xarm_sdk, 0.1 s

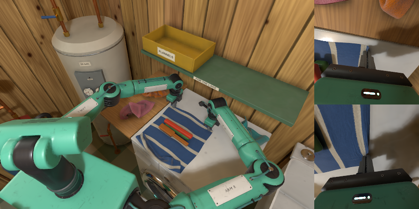R 662 -319 13, 1 0 -100, 96 -28 1, 2. L 747 -67 14, 1 -1 -100, 96 -28 1, 2. Base. Camera 11 -306 899, 59 29 -75, 41 -91 -3
right.set_servo_cartesian([662.0, -319.4, 13.4, 179.3, 0.0, 73.7])
right.set_gripper_position(16)
left.set_servo_cartesian([746.7, -66.5, 14.3, 179.4, 0.2, 73.5])
left.set_gripper_position(17)
base.move(0.0, 0.0, 0.0)

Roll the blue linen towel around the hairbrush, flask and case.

right.set_servo_cartesian([666.5, -320.9, 14.0, 176.4, 0.4, 73.7])
right.set_gripper_position(0)
left.set_servo_cartesian([751.1, -67.0, 18.0, 175.9, 0.2, 73.5])
left.set_gripper_position(0)
base.move(0.1, 0.1, 0.0)
